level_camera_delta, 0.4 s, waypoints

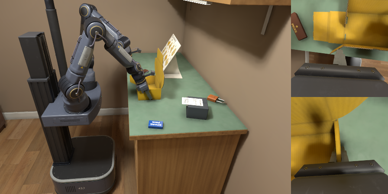R 39 604 1059, 45 89 5, 11 0 -99, 9. L -87 527 1277, 23 96 14, 12 11 -99, 0. Base. Camera 626, 1 50 87, 100 -2 0

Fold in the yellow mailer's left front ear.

R501506500500500498498 L479573500503500514501 B500500500
